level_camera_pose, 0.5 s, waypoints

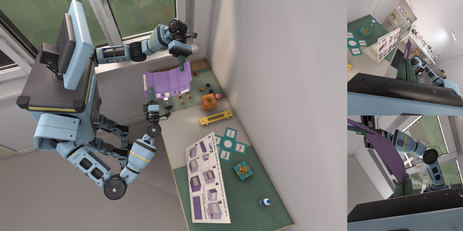R -160 703 545, -9 -37 92, -33 89 32, 1. L 5 628 602, 8 38 -92, -76 -58 -31, 0. Base. Camera 1142, -5 87 48, 100 6 0
R460676386491463592467589532001 L501657401508538408424442469000 B500500500

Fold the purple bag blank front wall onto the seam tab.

R462676387490463593446580526000 L496654398508538408402489487000
